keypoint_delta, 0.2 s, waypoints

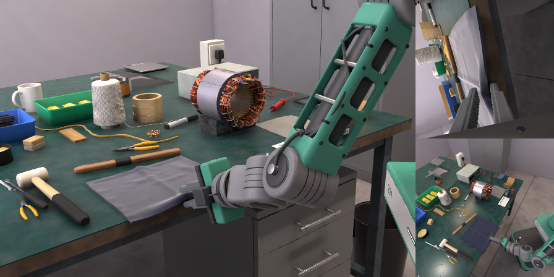R -58 418 843, -52 43 74, 25 90 -35, 21. Camera 1194, -1 33 94, 100 5 0

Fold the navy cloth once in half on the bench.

R500501500502506497499495502
